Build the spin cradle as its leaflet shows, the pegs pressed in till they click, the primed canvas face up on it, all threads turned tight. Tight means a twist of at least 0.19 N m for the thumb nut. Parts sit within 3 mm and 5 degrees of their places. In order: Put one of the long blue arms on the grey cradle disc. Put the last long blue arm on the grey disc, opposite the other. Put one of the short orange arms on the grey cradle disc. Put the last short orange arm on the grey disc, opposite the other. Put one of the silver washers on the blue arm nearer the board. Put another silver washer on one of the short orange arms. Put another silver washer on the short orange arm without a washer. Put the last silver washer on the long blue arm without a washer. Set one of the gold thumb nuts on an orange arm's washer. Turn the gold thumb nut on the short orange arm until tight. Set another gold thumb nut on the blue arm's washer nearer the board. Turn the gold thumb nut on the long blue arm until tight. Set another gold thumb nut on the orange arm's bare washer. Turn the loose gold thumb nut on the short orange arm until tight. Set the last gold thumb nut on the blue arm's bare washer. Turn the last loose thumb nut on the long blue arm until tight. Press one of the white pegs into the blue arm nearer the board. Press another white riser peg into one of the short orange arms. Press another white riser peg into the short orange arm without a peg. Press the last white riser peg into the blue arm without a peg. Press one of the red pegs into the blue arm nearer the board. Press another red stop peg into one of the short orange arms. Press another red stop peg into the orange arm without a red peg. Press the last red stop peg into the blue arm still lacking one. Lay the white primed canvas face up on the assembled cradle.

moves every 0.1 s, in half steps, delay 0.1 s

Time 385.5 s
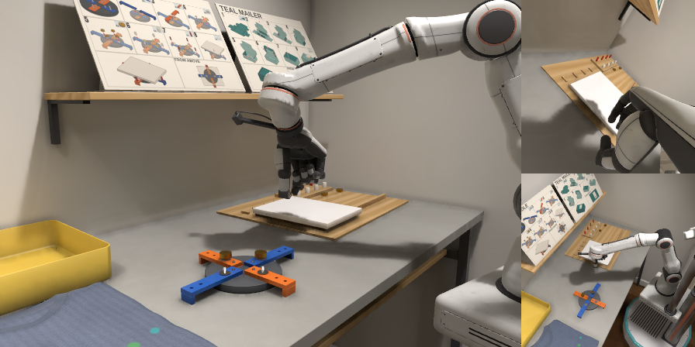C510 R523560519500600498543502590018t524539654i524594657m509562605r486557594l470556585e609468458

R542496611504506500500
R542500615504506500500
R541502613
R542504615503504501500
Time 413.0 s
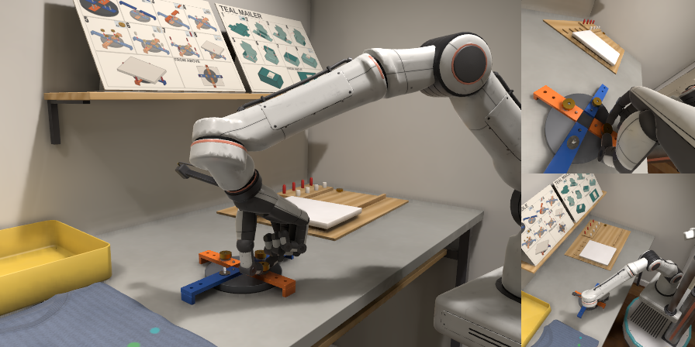C510 R503581442500600500567501574009t524544655i526585657m509563598r486559588l470558580e582486434

Rt502497500i499504500
Rt501496500i499505500
R501500502t497497499i502503499
Rt491499500i509500500
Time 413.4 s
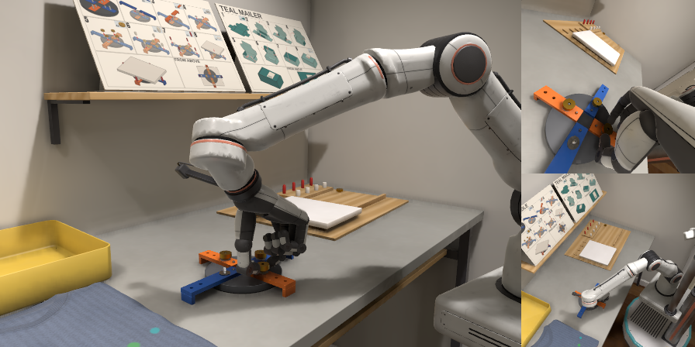C510 R503581443500600500567501574015t525540655i525589656m509563598r486559588l470558580e582486434

Rt486503500i514496500
Rt486506500i513494500
Rt492507499i506494499
Rt499507499i500494499
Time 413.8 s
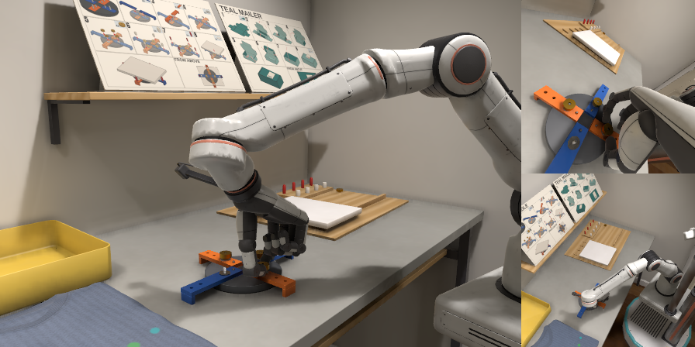C510 R503581443500600500567501574007t509545654i541584656m509563598r486559588l470558580e582486434

Rt504508499i496493498
Rt505507499i496493498
Rt505504500i496496499
Rt506503499
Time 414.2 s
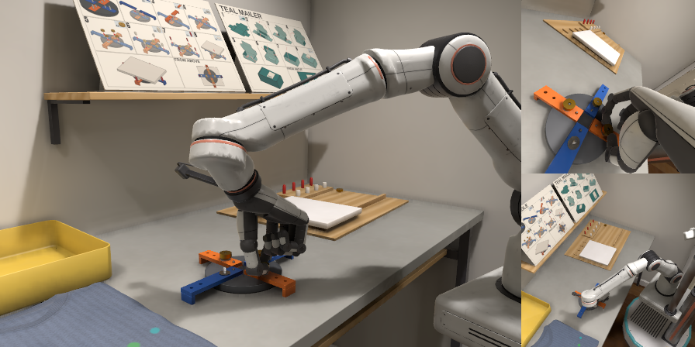C510 R503581443500600500567501574000t511550654i539580656m509563598r486559588l470558580e582486434

Rt507502499i495497498
Rt508502498i494497497
Rt509502498i493498497
Rt510503498i494497498
